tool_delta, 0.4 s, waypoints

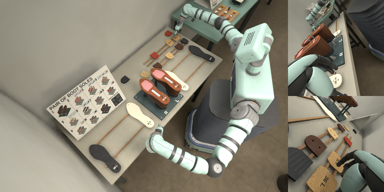R 275 1111 1191, 0 100 0, -67 -1 -74, 44, tips 13 1 100, 12 78 101, 6 36 62. L 80 1023 294, 0 100 0, -22 0 -97, 63, tips 13 -1 105, 18 -77 105, 3 -77 105. Base. Camera 1158, 0 88 47, 100 1 0

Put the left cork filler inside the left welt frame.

R500501530501500499499t500501498i500498498m500500500 L500500500500500500501t500501500i500500500m500500500 B500500500
